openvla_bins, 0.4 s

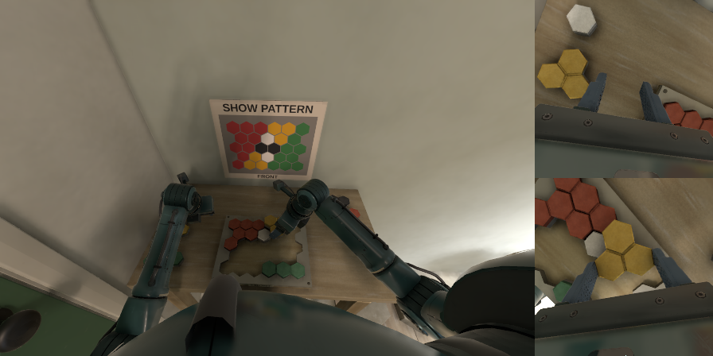R 43 151 629, -31 53 79, 54 -58 61, 81. L -222 120 657, -7 36 93, 99 -12 12, 50. Base. Head -11 44. Camera 606, 0 -72 -69

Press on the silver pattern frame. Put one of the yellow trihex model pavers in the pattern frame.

128 128 128 128 128 128 165 87 106 150 129 87 90 116 128 128 128 128 128
